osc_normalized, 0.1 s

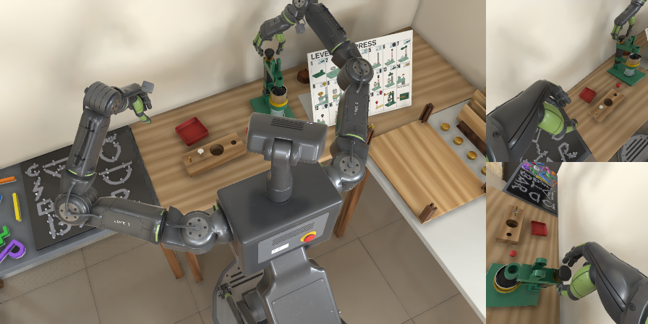R 604 -264 284, 2 1 -100, 42 91 2, 44, tips 15 17 124, 24 76 125, 7 76 125, -10 40 66, -21 39 60. L 398 225 412, -6 -25 -97, -96 26 -1, 35, tips 16 -21 125, 21 -72 125, 5 -72 125, -13 -72 122, -27 -75 109. Base. Camera -429 274 1309, 52 -21 -83, -41 -91 -3

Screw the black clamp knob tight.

[0.003, 0.003, 0.000, 0.000, 0.001, -0.006, 0.28, 0.000, 0.015, 0.000, 0.000, -0.015, 0.000, 0.000, -0.015, 0.000, 0.000, 0.000, 0.000, 0.000, 0.000, 0.000, 0.002, 0.000, -0.001, 0.000, 0.000, 0.000, 0.25, 0.000, 0.000, 0.000, 0.000, 0.000, 0.000, 0.000, 0.000, 0.000, 0.000, 0.000, 0.000, 0.000, 0.000, 0.000, 0.000, 0.000, 0.000]
